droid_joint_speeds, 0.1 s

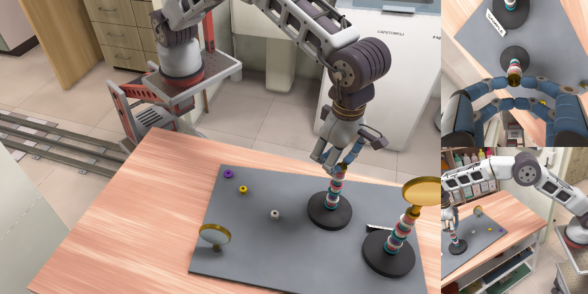R joints 6 49 57 1 74 86, 991 -68 1038, 1 1 -100, -3 -100 -1, 17, tips 18 -16 131, 18 17 131, -18 6 127, -18 -7 127. Torso joints 429. Base. Camera 1229 -546 1607, -57 41 -71, 64 76 -7

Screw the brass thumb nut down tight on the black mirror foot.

[-0.05, 0.02, -0.02, 0.00, -0.02, 2.12, 0.98, 0.000, 0.000, 0.000, 0.000, 0.000, 0.000, 0.000, 0.000, 0.000, 0.000, 0.000, 0.000, 0.000, 0.000, 0.000, 0.00]
